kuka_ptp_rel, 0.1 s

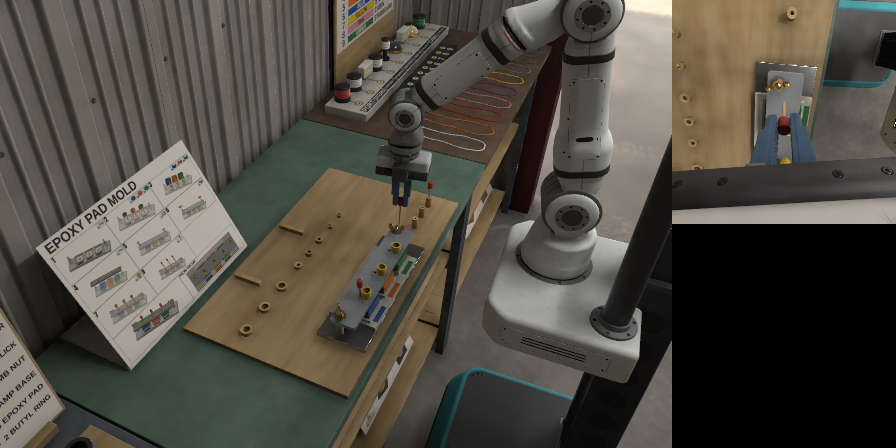R joints -10 3 131 0 46 93, 404 60 176, 0 -1 -100, -99 -13 0, 12. Torso joints 512. Base. Camera 96 1122 986, 31 -71 -63, -92 -40 0

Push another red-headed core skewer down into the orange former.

PTP_REL {A1 -3.42, A2 1.02, A3 -1.30, A4 0.01, A5 0.26, A6 3.41}
GRIP(8.0)
